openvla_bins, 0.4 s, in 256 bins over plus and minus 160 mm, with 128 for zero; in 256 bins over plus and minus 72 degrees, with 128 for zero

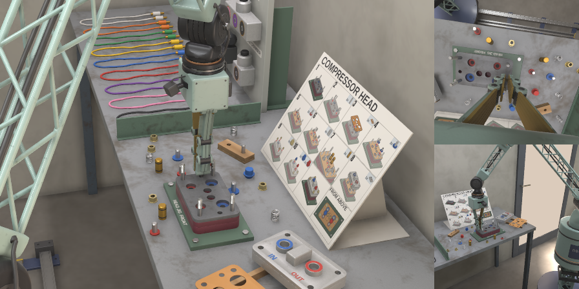R -35 43 1605, -3 86 50, -29 -49 82, 8. Base. Camera 930, 3 -86 -50

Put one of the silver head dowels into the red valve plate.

127 132 131 128 128 128 0 128 128 128
